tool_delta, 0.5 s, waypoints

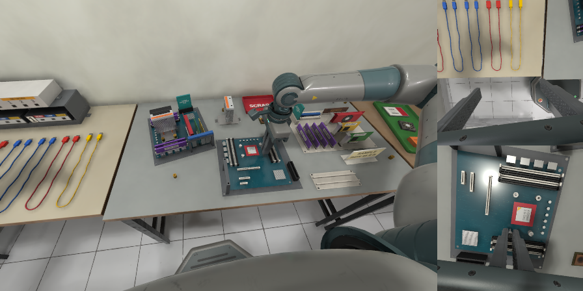R 182 511 384, 0 100 0, -10 0 100, 10. L -555 257 191, 0 100 0, 97 0 23, 128. Base. Head -12 52. Camera 563, 0 79 62, 100 0 0

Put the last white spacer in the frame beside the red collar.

R500500509501500500490 L500500500 B500500500
